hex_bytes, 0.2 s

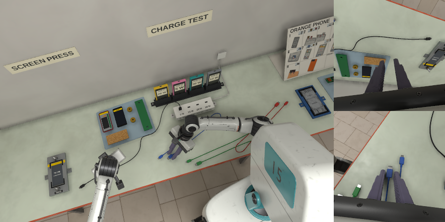R -61 1199 336, -38 88 -29, -61 0 79, 24. L -328 1025 268, -28 90 33, -76 0 -65, 25. Base. Camera 1215, -7 90 44, 100 7 0

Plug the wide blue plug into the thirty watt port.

8018008008087EF7F4FFD800800800800800800CE8800800800
